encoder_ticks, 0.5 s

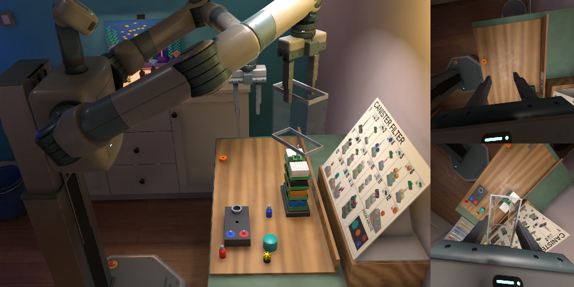R joints 119 12 -98 57 -65 104 -78, 698 -84 1239, 0 0 -100, 83 56 -1, 72. L joints 115 40 -108 109 107 -83 -24, 566 200 1049, 0 0 -100, 100 1 0, 63. Torso joints 695. Base. Camera 513 -1119 1720, -5 85 -52, 100 2 -5
3397,2185,932,2700,1304,3226,1165,72,3351,2501,819,3290,3265,1109,1776,63,695,0,0,2048

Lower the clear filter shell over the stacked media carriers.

3401,2125,911,2622,1323,3221,1419,70,3351,2501,819,3291,3265,1109,1776,63,695,0,0,2048
